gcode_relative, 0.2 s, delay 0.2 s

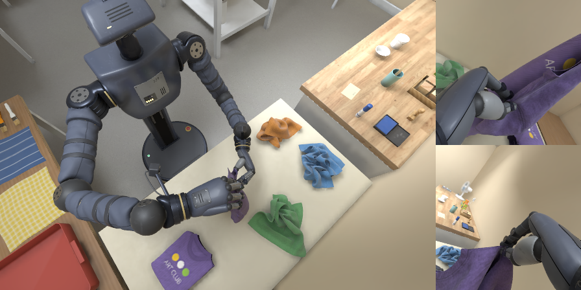R 635 -29 1301, 24 64 -72, 26 67 69, 0, tips 15 39 125, 21 50 126, 7 50 126, -12 47 122, -28 49 109. L 601 29 1054, 22 -96 -14, -97 -22 -5, 0, tips 15 -39 125, 22 -50 125, 8 -50 126, -12 -47 121, -28 -49 109. Base. Camera 684 -140 1839, -29 26 -92, 63 78 2

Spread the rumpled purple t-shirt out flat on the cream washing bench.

T1 G91 G1 X-4.7 Y-6.9 Z-0.7 A-1.3 B0.9 C-3.1 S0.0
T2 G91 G1 X-1.2 Y9.7 Z8.4 A4.2 B-3.1 C0.7 S0.0
